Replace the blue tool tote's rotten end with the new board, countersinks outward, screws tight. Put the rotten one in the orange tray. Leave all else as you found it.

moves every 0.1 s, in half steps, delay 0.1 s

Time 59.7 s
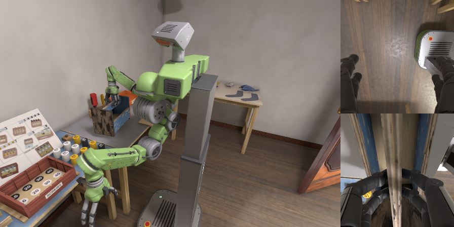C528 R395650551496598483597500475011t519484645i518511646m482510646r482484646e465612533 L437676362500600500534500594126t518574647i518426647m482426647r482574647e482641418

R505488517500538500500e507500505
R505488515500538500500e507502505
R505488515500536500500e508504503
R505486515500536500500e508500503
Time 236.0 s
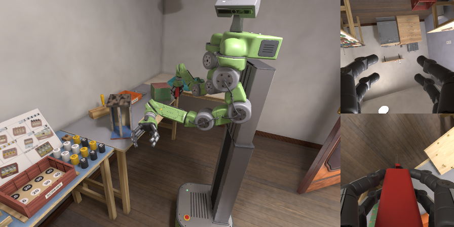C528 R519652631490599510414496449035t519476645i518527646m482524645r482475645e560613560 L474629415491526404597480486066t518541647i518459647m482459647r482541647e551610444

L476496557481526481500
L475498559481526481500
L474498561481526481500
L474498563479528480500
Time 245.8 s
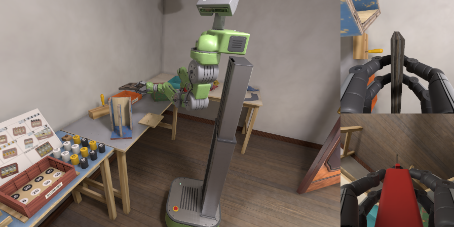C528 R546660669526592530411535471035t519476645i518527646m482524645r482475645e550616577 L435623586403509521493401512007t518510646i518487646m482487646r482510646e522609501

B556467463
B558466462
B560466460
B561465460
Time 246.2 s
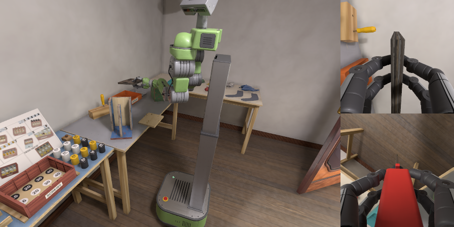C528 R544660685529592527409535479035t519476645i518527646m482524645r482475645e539616596 L426623614405509530494401512007t518510646i518487646m482487646r482510646e503608523

B561465459
B561465460
B559466461
B557467462
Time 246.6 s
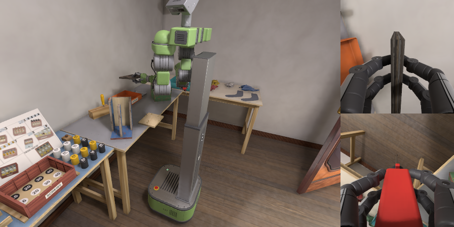C528 R544660709532592523407535491035t519476645i518527646m482524645r482475645e528616618 L417623654410509543496401513007t518510646i518487646m482487646r482510646e484609550

B555468464
B552470466
B548473468
B543476471
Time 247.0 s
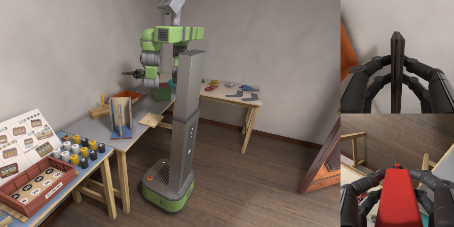C528 R547660728534592520406535501035t519476645i518527646m482524645r482475645e521616639 L414623687415509552497401513007t518510646i518487646m482487646r482510646e469609577

B539478475
B533481479
B527485482
B521489485
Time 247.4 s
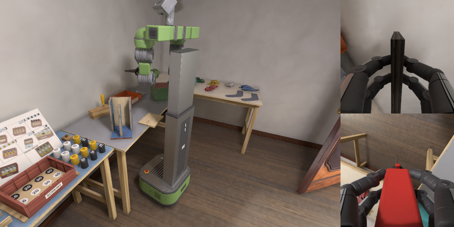C528 R549660742536592517407535508035t519476645i518527646m482524645r482475645e517616655 L414623710419509558498401514007t518510646i518487646m482487646r482510646e461609596

B515492490
B509495495
hold
hold
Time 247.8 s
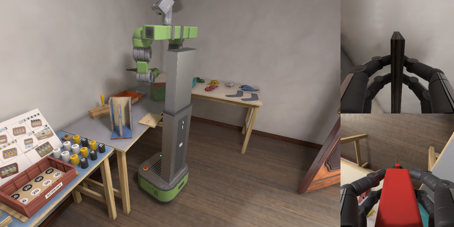C528 R551660747536592516407535511035t519476645i518527646m482524645r482475645e516616661 L415623720421509561499401514007t518510646i518487646m482487646r482510646e458609604

hold
hold
hold
hold
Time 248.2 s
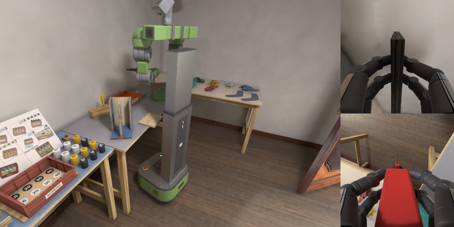C528 R551660747536592516407535511035t519476645i518527646m482524645r482475645e516616661 L415622719421509561499401513007t518510646i518487646m482487646r482510646e458609605

L489512488501498496500
L478528473500494494500
L464548458498490489500
L455560448499488485500
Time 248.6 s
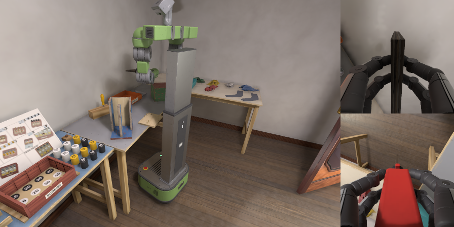C528 R551660747536592516407535511035t519476645i518527646m482524645r482475645e516616662 L413626718420512559496401514007t518510646i518487646m482487646r482510646e457610604

L450568444497488484500
L448568448497488484500
L448568448497486484500
L450570449497486484500
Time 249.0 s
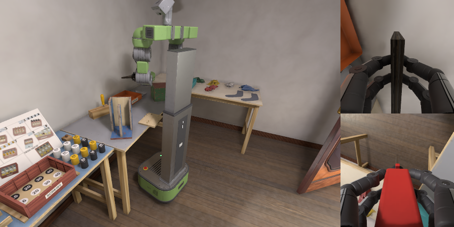C528 R551660747536592516407535511035t519476645i518527646m482524645r482475645e516616662 L403640708418522552484403516007t518510646i518487646m482487646r482510646e454613599

L451570447497486484500
L449568446497486484500
L449568446498486482500
L451568447495488483500
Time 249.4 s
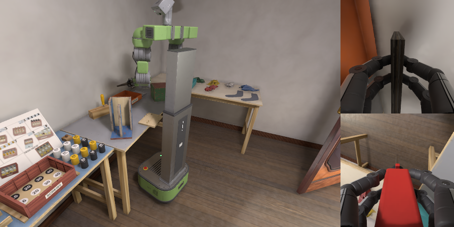C528 R551660747536592516407535511035t519476645i518527646m482524645r482475645e516616662 L392656697416534543471406517007t518510646i518487646m482487646r482510646e451616595

L460554456496490486500
L473536469499492491500
L487516483
L496504492
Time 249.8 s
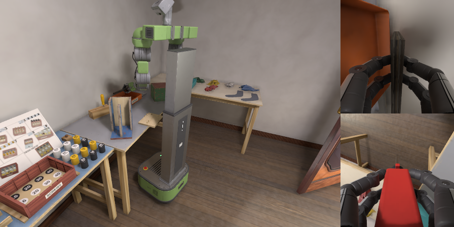C528 R551660747536592516407535511035t519476645i518527646m482524645r482475645e516616662 L383668688417543535460410517007t518510646i518487646m482487646r482510646e448618593

L501496496503500499500
hold
hold
hold
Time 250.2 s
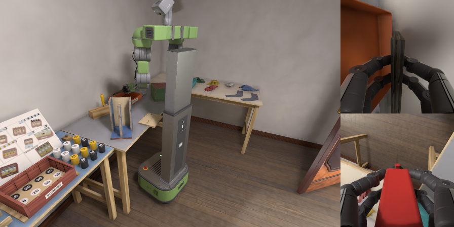C528 R551660747536592516407535511035t519476645i518527646m482524645r482475645e516616662 L383669688417544535459410517007t518510646i518487646m482487646r482510646e448618593

hold
L496508499
L494522500
L492538499501500503500
L492548497
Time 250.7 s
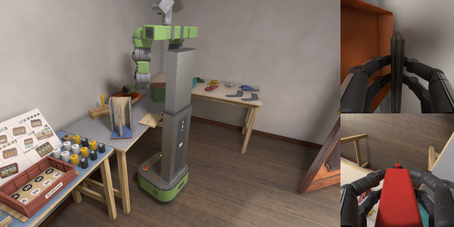C528 R551660747536592516407535511035t519476645i518527646m482524645r482475645e516616662 L382672688417544535459410517007t518510646i518487646m482487646r482510646e447618594

L495552496
L499548496
L501540496
L503532497
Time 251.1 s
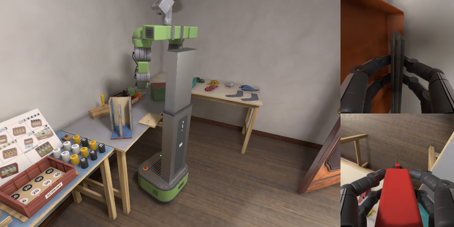C528 R551660747536592516407535511035t519476645i518527646m482524645r482475645e516616662 L380683688417543535460410517007t518510646i518487646m482487646r482510646e446620599

L503520497
L501512496
hold
hold
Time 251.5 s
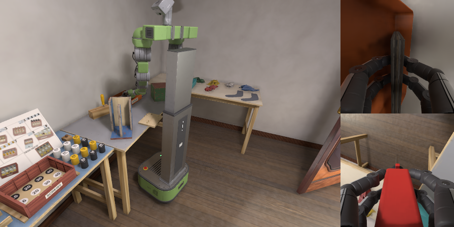C528 R551660747536592516407535511035t519476645i518527646m482524645r482475645e516616662 L381688688417543535460410517007t518510646i518487646m482487646r482510646e445620602

hold
hold
L501498496500500500500t500475486i500536479m500536479r500467480
L503498497t500495498i500507498m500507498r500493498
L503496497t500501500i500499500m500499500r500501500
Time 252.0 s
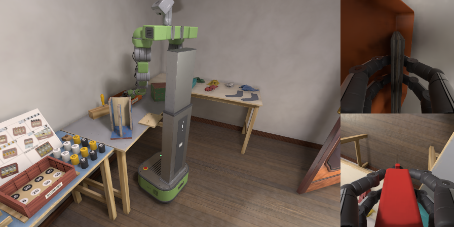C528 R551660747536592516407535511035t519476645i518527646m482524645r482475645e516616662 L381689688417544535460410517008t518510646i518487646m482487646r482511646e445620602

L504496495t500501500i500499500
L506496494498500493500t500501499i500499499m500500499r500501499
L509498493495500485500t500502499i500500499m500499499r500502499
L512502491491500478500t500508500i500495499m500494499r500508500
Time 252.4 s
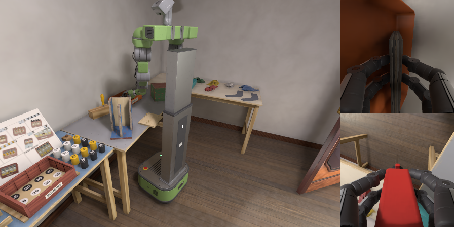C528 R551660747536592516407535511035t519476645i518527646m482524645r482475645e516616662 L382689688418545534458411518014t518512646i518483647m482483647r482513646e446620601

Re501502503 L512510491487500470500t500513500i500488499m500488499r500513500e492474506
L508516494487500466500t500512500i500486499m500486499r500513500
L505520498487500466500t500508500i500489499m500489499r500509500
L504522495485500465500i500493500m500493500r500504501
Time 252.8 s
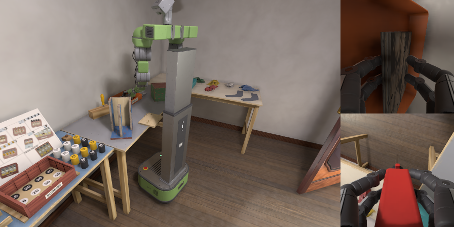C528 R551660747536592516407535511035t519476645i518527646m482524645r482475645e516616662 L384691687428563530442422524037t518525646i518471646m482471646r482524646e444615601

L503516497485500465500m500498500
L504512495487500466500i500501500m500501500e474480525
L504504495487500466500i500503500m500503500e473484522
Re499494502 L504502495485500465500i500504500m500504500e470482525
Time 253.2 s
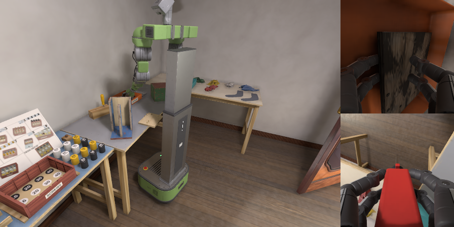C528 R551660747536592516407535511035t519476645i518527646m482524645r482475645e516617662 L385696687446581522425441531048t518528646i518464646m482464646r482528647e439610606

L503496497486500468500i500505500m500505500e468478531
L504486495488500473500i500505500m500505500e476482519
L506468494492500480500i500504500m500504500e485484507
L506450494496500488500e496488494
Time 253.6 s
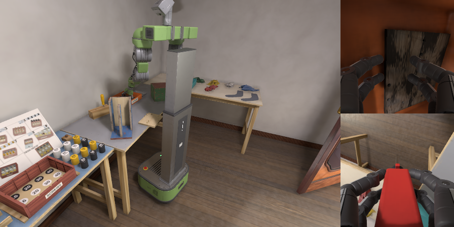C528 R551660747536592516407535511035t519476645i518527646m482524645r482475645e516617662 L387696686466593514415463536043t518528646i518469646m482469646r482528647e434607611

Re499496502 L507438492m500502500e504488489
L507434492
L508436494
L506448496
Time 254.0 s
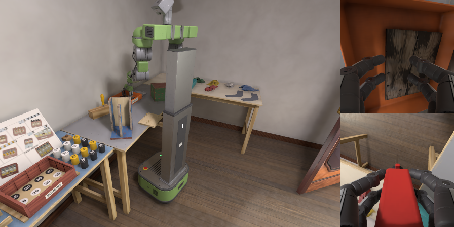C528 R551660747536592516407535511035t519476645i518527646m482524645r482475645e516616662 L388686685471595513413468537041t518528646i518471646m482472646r482528647e434605607

L503462497
L501480496
hold
hold
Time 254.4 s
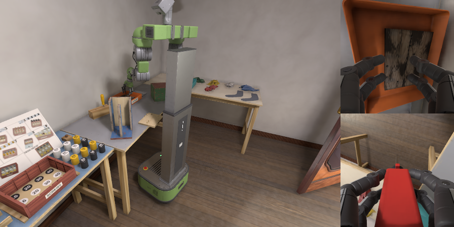C528 R551660747536592516407535511035t519476645i518527646m482524645r482475645e516616662 L389676685471595513413468537041t518528646i518471646m482472646r482528647e435603606

hold
Re501510504 L508494507501500509500t500503500i500497500m500497500r500504500e509510503
L517490517503502516500t500509500i500492500m500491500r500509500
L529486527503504527500t500512500i500488500m500487500r500513499
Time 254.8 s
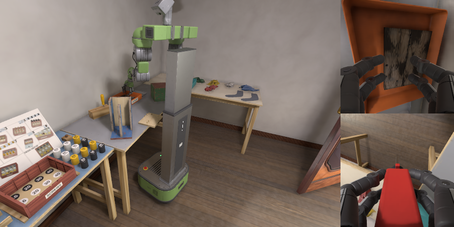C528 R551660747536592516407535511035t519476645i518527646m482524645r482475645e516617662 L390676686467593513414464537044t518530646i518470646m482471646r482529647e436604606

L534480535505504534500
L539482535506504536500r500506500
L537480528508506537500m500498500
L533482520510508537500
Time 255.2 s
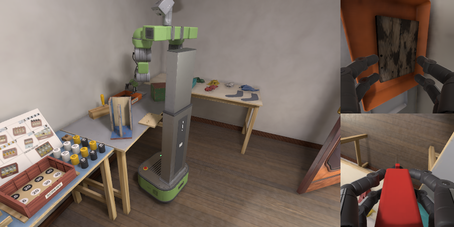C528 R551660747536592516407535511035t519476645i518527646m482524645r482475645e516617662 L395673693450585516424447538064t518540646i518460646m482460646r482540646e443606608

L533482514510506537500
L533482508511506536500
L535480504513508536500
L539484499513508536500
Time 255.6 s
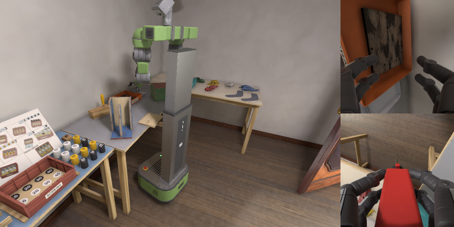C528 R551660747536592516407535511035t519476645i518527646m482524645r482475645e516617662 L403668697428565526445425536065t518541646i518459646m482459646r482541647e451610606

L542484496515508535500
L546486489516510533500
L551490482516510533500
L557494476518512532500
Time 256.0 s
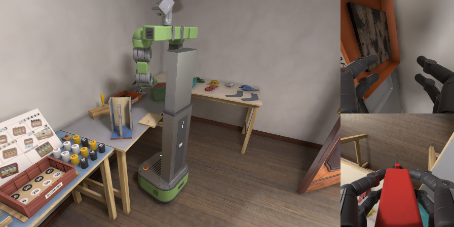C528 R551660747536592516407535511035t519476645i518527646m482524645r482475645e516617662 L412664697417543537467411531065t518541646i518459646m482459646r482541647e457616601

L566498468521512531500
L575506456524512528500
L584514449526514524500
L586522441526514518500
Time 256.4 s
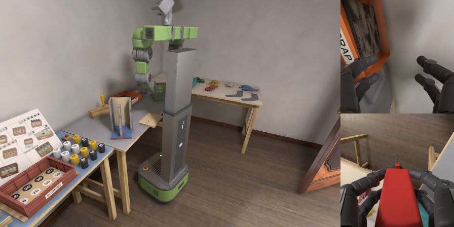C528 R551660747536592516407535511035t519476645i518527646m482524645r482475645e516617662 L426664691415518549489402518065t518541646i518459646m482459646r482541647e462622592

L583524438525512513500
L567524447519510511500
L547516462514506507500
L524510479509502503500
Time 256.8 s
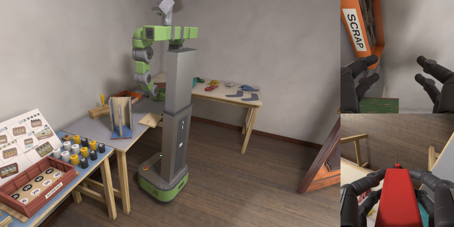C528 R551660747536592516407535511035t519476645i518527646m482524645r482475645e516617662 L442668680419502558499400503065t518541646i518459646m482459646r482541647e465627584

L508504490504500501500
hold
hold
hold
hold
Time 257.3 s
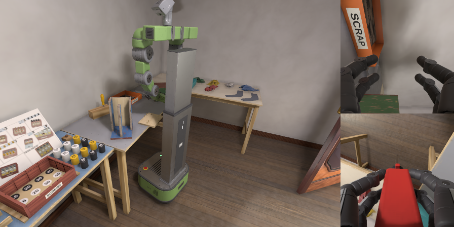C528 R551660747536592516407535511035t519476645i518527646m482524645r482475645e516617662 L444669679419500558500400500065t518541646i518459646m482459646r482541647e466627584

hold
B495502502
B487506505
B479510508
B471514511
